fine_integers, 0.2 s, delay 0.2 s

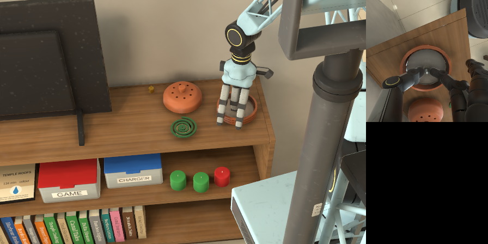R 701 -1 42, -6 4 -100, -81 59 7, 11, tips 0 -18 176, 30 100 174, 0 16 179, -30 100 174. Base. Camera -493 528 1358, 65 -19 -73, -30 -95 -2
70059,-119,4176,14062,-27688,-950,1139,0,-1832,17604,3034,9996,17366,0,1638,17863,-3034,10046,17405,0,0,0

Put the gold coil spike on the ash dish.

72311,2830,9640,12975,-28493,-891,2916,0,-2766,17594,3034,12155,15958,0,2543,17827,-3034,12155,15997,3,0,0
